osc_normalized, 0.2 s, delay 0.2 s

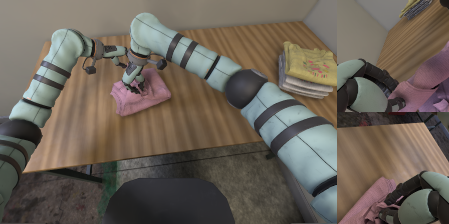R 481 104 98, 9 -21 -97, -41 88 -23, 0, tips 16 34 104, 20 46 105, 3 45 104. L 596 160 98, 13 -23 -97, -50 83 -26, 2, tips 14 -35 103, 20 -49 105, 4 -50 105. Base. Head 0 52. Camera 144 2 530, 49 0 -87, 0 -100 0

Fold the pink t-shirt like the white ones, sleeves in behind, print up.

[-0.020, 0.035, -0.078, -0.038, -0.023, 0.000, 1.00, 0.000, 0.000, 0.000, 0.000, 0.000, 0.000, 0.000, 0.000, 0.000, -0.020, 0.026, -0.076, -0.052, -0.022, -0.011, 1.00, 0.000, 0.000, 0.000, 0.000, 0.000, 0.000, 0.000, 0.000, 0.000, 0.000, 0.000, 0.000, 0.000, 0.000]
